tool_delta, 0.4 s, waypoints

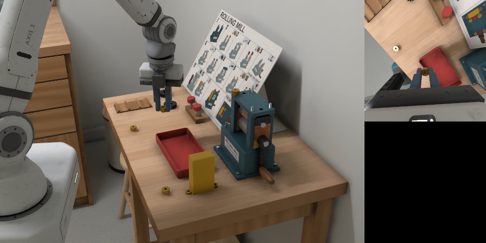R -68 581 1112, -1 100 0, 98 1 -18, 18. Base. Camera 1551, -1 49 87, 100 3 0

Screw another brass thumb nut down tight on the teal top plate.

R515580438500499417483 B500500500
